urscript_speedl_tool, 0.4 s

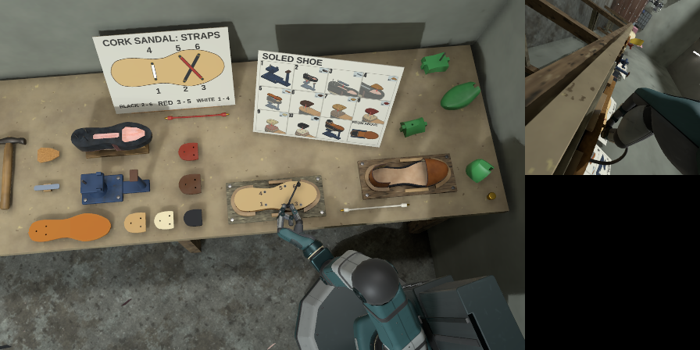R 82 1431 312, -5 17 98, -99 -16 -2, 0, tips 16 36 124, 16 57 125, 7 45 63. Base. Camera 1482, 0 96 28, 100 0 0

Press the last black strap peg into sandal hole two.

speedl(in_tool([0.011, -0.003, 0.000, -0.03, -0.01, 0.15]), a=5)
rq_move(255)
set_thumb([0.000, 0.000, 0.000])
set_index([0.000, 0.000, 0.000])
set_middle([0.000, 0.000, 0.000])
set_base([0.000, 0.000, 0.000])
